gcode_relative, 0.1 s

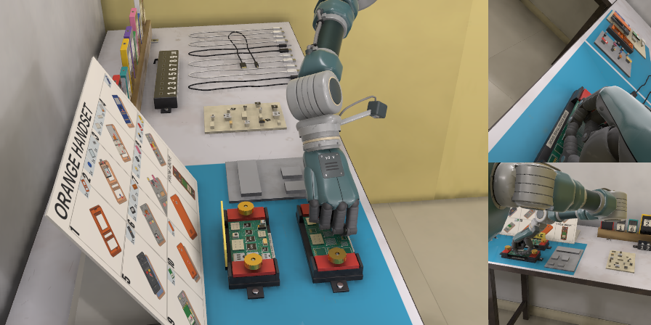R 428 37 18, 0 2 -100, -10 99 1, 0, tips 17 40 105, 20 50 106, 6 43 66, -10 40 59, -21 40 53. Base. Camera 631 740 616, -7 -84 -54, -100 9 -2

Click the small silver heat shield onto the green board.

G91 G1 X0.0 Y0.4 Z6.6 A0.0 B0.0 C0.0 S2.1
M100 (thumb) -0.8 -2.8 0.3
M100 (index) -0.7 2.4 0.3
M100 (middle) 0.0 -0.1 1.6
